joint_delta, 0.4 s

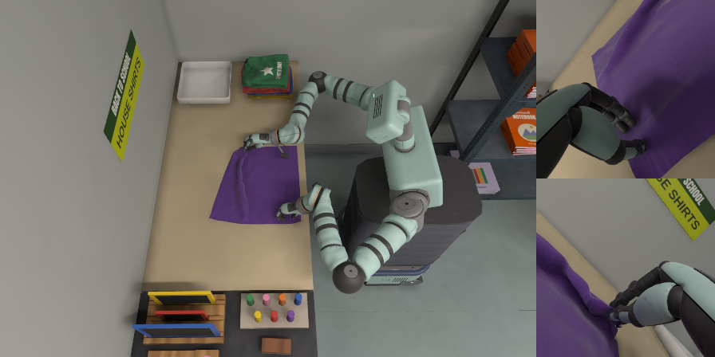R joints 81 60 -64 114 26 -84 112, 679 -145 838, 64 0 -77, 77 0 64, 0, tips 14 35 105, 20 43 106, 2 38 105. L joints 98 72 -73 133 83 -96 116, 517 151 812, 0 0 -100, -100 3 0, 18, tips 13 -23 104, 17 -53 105, 3 -55 105. Torso joints 91. Base. Camera 575 776 2129, 1 -52 -86, -100 0 -1

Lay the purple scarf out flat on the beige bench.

R503496501497546495486500t501524489i496486494m502495497 L498499499500498501500501t500500500i500500500m500500500 B500500500
